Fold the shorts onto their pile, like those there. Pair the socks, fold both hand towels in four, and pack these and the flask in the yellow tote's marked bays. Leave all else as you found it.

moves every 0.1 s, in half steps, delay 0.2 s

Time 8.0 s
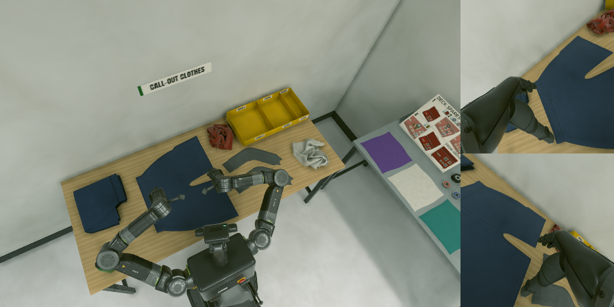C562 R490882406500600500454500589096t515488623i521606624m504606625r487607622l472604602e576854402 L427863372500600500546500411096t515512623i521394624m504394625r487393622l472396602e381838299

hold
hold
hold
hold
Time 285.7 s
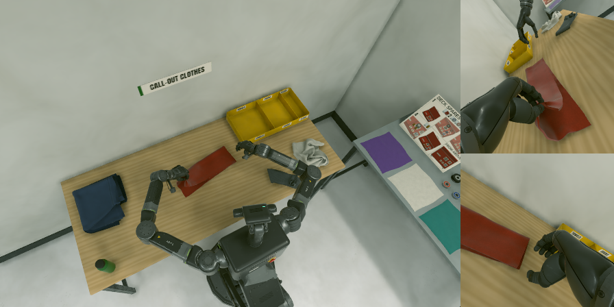C562 R532902462477597498447489584044t514518624i521577625m504577625r487577622l473579609e628873412 L447906421511599509421514440000t519456622i524442626m505444625r487450622l472447609e415856328

hold
L498506496
L496516495
L493528493
L491536492
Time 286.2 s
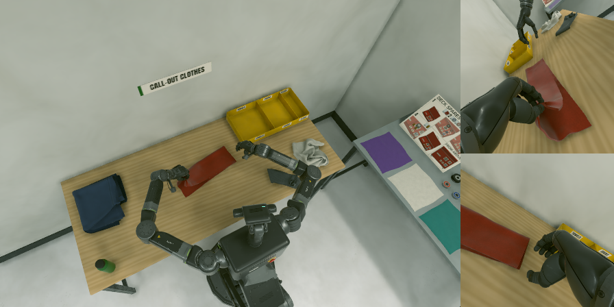C562 R532902462477597498447489584044t514518624i521577625m504577625r487577622l473579609e628873412 L446908420511599509421514440000t519456622i524442626m505444625r487450622l472447609e415857328

L491540492e501516498
L491542492e501516498
L495540489e501518498
L499542487e501520496
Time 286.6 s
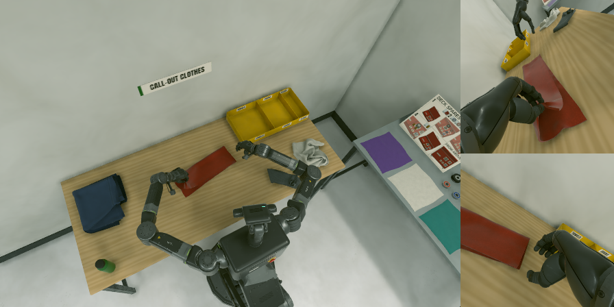C562 R532901462477597498447489584044t514518624i521577625m504577625r487577622l473579609e628873412 L445916419511599509421514440000t519456622i524442626m505444625r487450622l472447609e415860327

L502538487
L502538482
L503528485
L503520488
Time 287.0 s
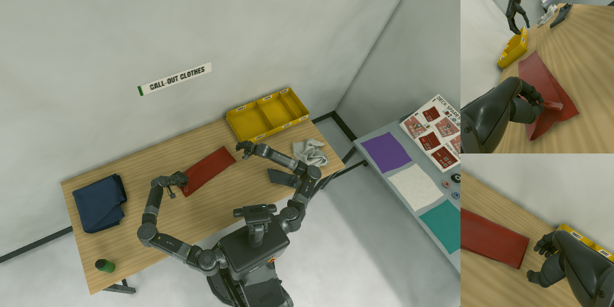C562 R532902462477597498447489584044t514518624i521577625m504577625r487577622l473579609e628873412 L444925417511599509421514440000t519456622i524442626m505444625r487450622l472447609e414865325

hold
L501502496
hold
hold
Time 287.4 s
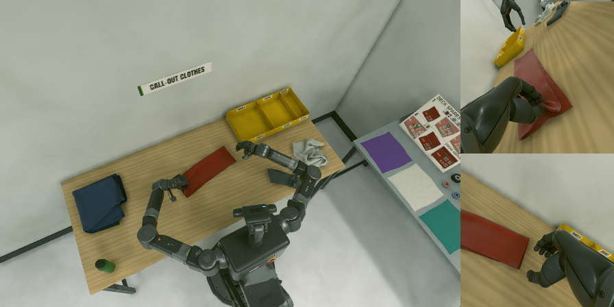C562 R532902462477597498447489584044t514518624i521577625m504577625r487577622l473579609e628873412 L445929415511599509421514440000t519456622i524442626m505444625r487450622l472447609e414866324

hold
Lt502468481
Lt500476488i496519492m500508496r500499500l500499500
Lt498494498i497508497m500503499r500495500l500495500
Lt497508502i498500499m500498500r500492500l500493500
Lt497510502i499500499m500497500r500492500l499493500
Lt497509502l500495500
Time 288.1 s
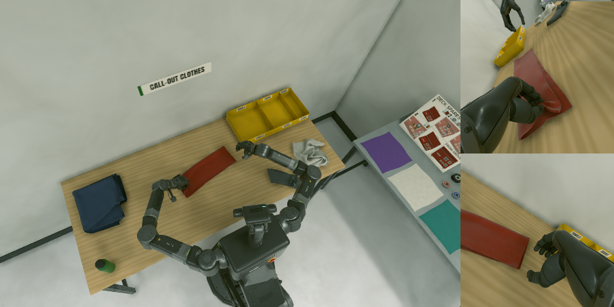C562 R532902462477597498447489584044t514518624i521577625m504577625r487577622l473579609e628873412 L445929415511599509421514440002t518458623i522440626m504443625r487445622l472443609e414866324

Lt497507500i500499499m500498500
Lt499503500i500497500m500497500r500497500l501497500
Lm500498500r500498500
L499498497t501499500
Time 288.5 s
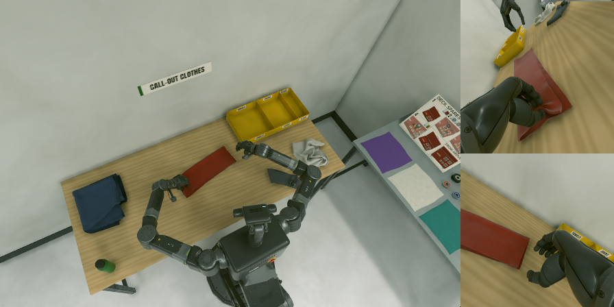C562 R532902462477597498447489584044t514518624i521577625m504577625r487577622l473579609e628873412 L445929415511599509421514440014t514469625i521439625m504439625r487439622l473437609e414866324

Lt501502500i500497500m500498500r500497500l500497500
L498498496
L498496496m500498500
L496496495t500503500i500497500m500497500r500497500l500497500
L496496495i500498500
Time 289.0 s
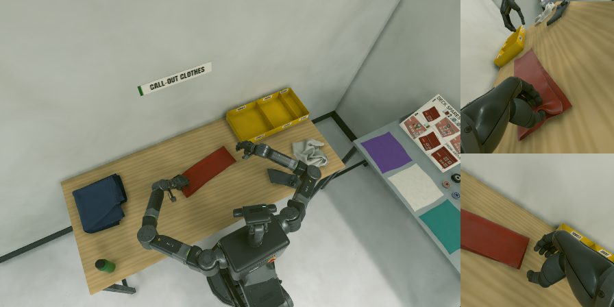C562 R532902462477597498447489584044t514518624i521577625m504577625r487577622l473579609e628873412 L444929415511599509421514440019t515470625i521436625m504437625r487436622l473434609e414866324

L496498495t500504500i500496500m500496500r500496500l500496500
L496498495t500502500i500498500m500498500r500498500l500498500
L496496495t500504500i500496500m500495500r500496500l500496500
Lt500502500i500498500m500498500r500498500l500498500
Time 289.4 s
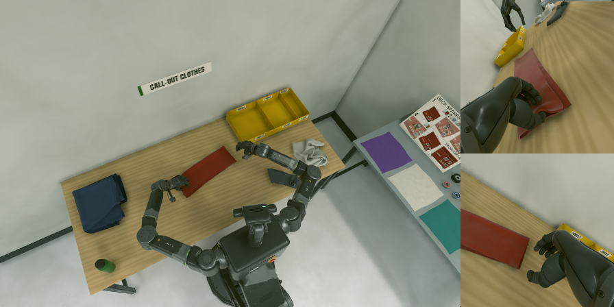C562 R532902462477597498447489584044t514518624i521577625m504577625r487577622l473579609e628873412 L444929414511599509421514440026t515474625i521433625m504433625r487432622l473430609e414866323

L498496496t500505500i500495500m500495500r500495500l500495500
Lt500502500i500498500m500498500r500498500l500498500
L498498496t500505500i500495500m500495500r500495500l500495500
L496498495t500502500i500498500m500498500r500499500l500498500
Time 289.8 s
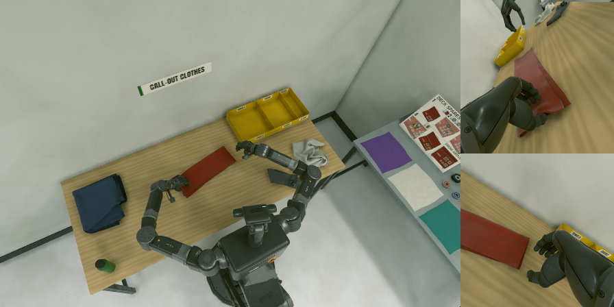C562 R532902462477597498447489584044t514518624i521577625m504577625r487577622l473579609e628873412 L443928414511599509421514440034t515478625i521428625m504429625r487428622l473426610e414866323

Lt500506500i500495500m500495500r500495500l500495500
L496496495t500502500i500499500m500499500r500498500l500498500
L496496495t500506500i500495500m500495500r500495500l500495500
L494496494t501502500i500498500m500498500r500498500l500498500
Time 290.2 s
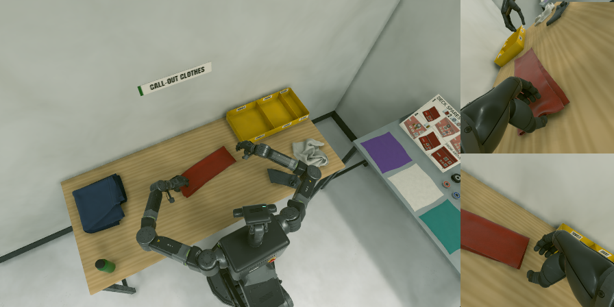C562 R532902462477597498447489584044t514518624i521577625m504577625r487577622l473579609e628873412 L442928413511599509421514440044t514483625i521424625m504424625r487423622l473421610e413866322

L493496493t501504500i500495500m500495500r500496500l500496500
L491496492i500497500m500497500
L494496494
hold
